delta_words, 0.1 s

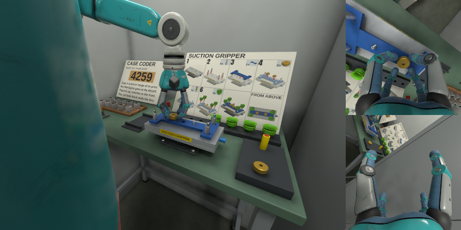R 425 -45 -132, -13 17 98, 97 -20 16, 126, tips 0 -73 123, 72 0 123, 0 72 123, -72 0 123. L 2 162 389, -1 100 -1, -70 -1 -71, 36, tips 0 25 123, 25 0 123, 0 -24 123, -25 0 123. Base. Head 59 23. Camera 255, 0 40 92, 100 0 0

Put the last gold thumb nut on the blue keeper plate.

R right 0 L right 5 up 25 near 5 ccw 10 open 2t500501501i501500501m500499501r499500500 B500500500
